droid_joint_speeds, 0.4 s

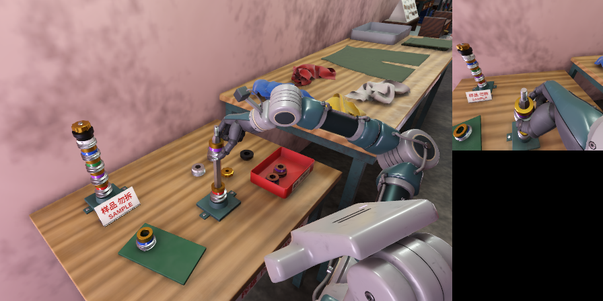R joints 6 109 28 116 98 -67 81, 476 -283 207, 32 47 -82, 84 -55 1, 25, tips 18 19 124, 15 73 125, 6 45 63, -10 43 56, -22 41 51. Torso joints 340. Camera 96 197 619, 49 -66 -56, -81 -59 -1

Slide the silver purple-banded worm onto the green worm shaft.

[0.06, -0.47, -0.30, 0.35, -0.54, -0.01, 0.15, 0.89, 0.000, 0.000, 0.000, 0.000, 0.000, 0.000, 0.000, 0.000, 0.000, 0.000, 0.000, 0.000, 0.000, 0.000, 0.000, 0.000]
